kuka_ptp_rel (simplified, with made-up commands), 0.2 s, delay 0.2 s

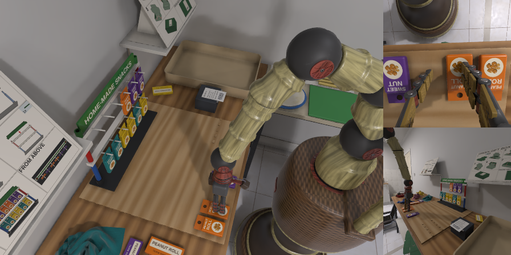R joints -20 14 43 107 6 20 15, 402 146 825, -9 1 -100, 2 100 1, 59. Torso joints 255. Base. Camera 401 651 1832, 16 -63 -76, -96 -28 2

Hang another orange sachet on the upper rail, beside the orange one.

PTP_REL {A1 -1.50, A2 -0.78, A3 -0.96, A4 0.14, A5 -0.10, A6 1.54, A7 1.64}
GRIP(58.9)
